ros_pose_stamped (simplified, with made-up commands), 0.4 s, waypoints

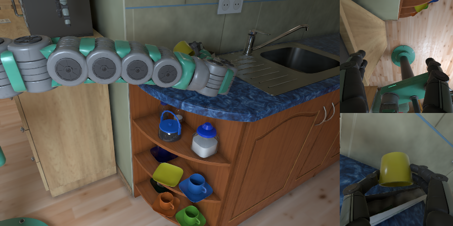R 840 -405 591, 48 87 -5, 75 -39 54, 59, tips 0 -40 145, 12 35 146, -12 38 146. L 528 -78 719, 0 0 -100, -47 -88 0, 126, tips 0 75 145, 12 -74 147, -12 -74 147. Camera 0 -908 928, 69 47 -55, 58 -81 5
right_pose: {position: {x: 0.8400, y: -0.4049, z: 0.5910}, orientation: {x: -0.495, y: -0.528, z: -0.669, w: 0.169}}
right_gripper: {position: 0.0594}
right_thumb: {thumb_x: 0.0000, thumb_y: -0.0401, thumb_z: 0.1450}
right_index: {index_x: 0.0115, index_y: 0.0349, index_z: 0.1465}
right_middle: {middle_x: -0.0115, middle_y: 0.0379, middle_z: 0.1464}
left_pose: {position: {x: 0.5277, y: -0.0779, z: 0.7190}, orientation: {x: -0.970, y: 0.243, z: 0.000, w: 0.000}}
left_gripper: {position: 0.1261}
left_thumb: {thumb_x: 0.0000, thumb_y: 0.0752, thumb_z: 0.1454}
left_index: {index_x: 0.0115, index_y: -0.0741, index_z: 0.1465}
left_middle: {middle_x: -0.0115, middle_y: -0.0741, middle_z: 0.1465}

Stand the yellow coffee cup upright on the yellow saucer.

right_pose: {position: {x: 0.8398, y: -0.3935, z: 0.5923}, orientation: {x: -0.513, y: -0.604, z: -0.602, w: 0.099}}
right_gripper: {position: 0.0445}
right_thumb: {thumb_x: 0.0000, thumb_y: -0.0049, thumb_z: 0.1351}
right_index: {index_x: 0.0115, index_y: 0.0092, index_z: 0.1402}
right_middle: {middle_x: -0.0115, middle_y: 0.0089, middle_z: 0.1395}
left_pose: {position: {x: 0.5275, y: -0.0783, z: 0.7190}, orientation: {x: -0.970, y: 0.243, z: 0.000, w: 0.000}}
